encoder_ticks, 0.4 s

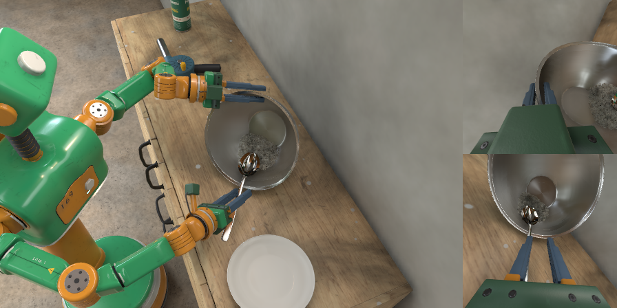R joints 85 5 -87 63 -60 28 -71, 470 187 52, 23 89 -39, 87 -2 49, 30. L joints 65 80 -30 132 34 -89 4, 440 371 224, 87 46 -17, 13 -55 -83, 16. Torso joints 605. Camera 650 -280 878, -24 55 -80, 92 40 0
3016,2104,1054,2767,1368,2365,1240,30,2787,2961,1708,3552,2435,1041,2090,16,605

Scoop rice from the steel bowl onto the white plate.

3029,2096,1057,2737,1412,2424,1313,30,2788,2961,1710,3554,2435,1041,2093,0,605
